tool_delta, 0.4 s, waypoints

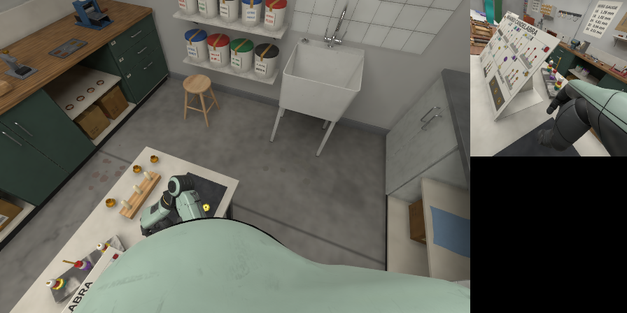R -294 847 209, 1 96 -27, -98 -4 -20, 24, tips 19 26 149, 20 86 150, 8 53 89, -13 48 80. Base. Camera 953, 0 83 56, 100 0 0

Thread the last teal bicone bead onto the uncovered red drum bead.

R492419530502499511499t500500500i499500500m500500500r500500500 B500500500
